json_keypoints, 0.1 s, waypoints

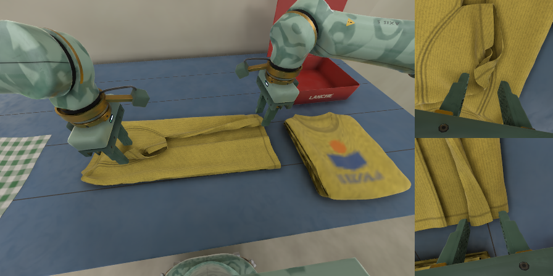R 524 -204 38, -1 0 -100, 100 1 -1, 42. L 447 164 45, 0 -1 -100, -100 -1 0, 41. Base. Head -7 54. Camera 241 -9 352, 58 -7 -81, -12 -99 0
{"right": {"points": [525.6, -204.1, 157.7, 493.6, -203.9, 38.0, 555.3, -203.4, 37.4]}, "left": {"points": [446.9, 164.8, 165.1, 416.3, 163.9, 45.1, 477.8, 164.3, 45.1]}, "base": [0.0, 0.0, 0.000], "head": [-0.120, 0.949]}

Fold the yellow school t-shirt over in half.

{"right": {"points": [505.8, -210.7, 208.9, 474.5, -211.2, 89.0, 536.2, -210.6, 88.7]}, "left": {"points": [449.3, 163.8, 216.9, 418.4, 163.7, 97.0, 479.9, 163.9, 96.9]}, "base": [0.1, -0.2, 0.000], "head": [-0.119, 0.946]}
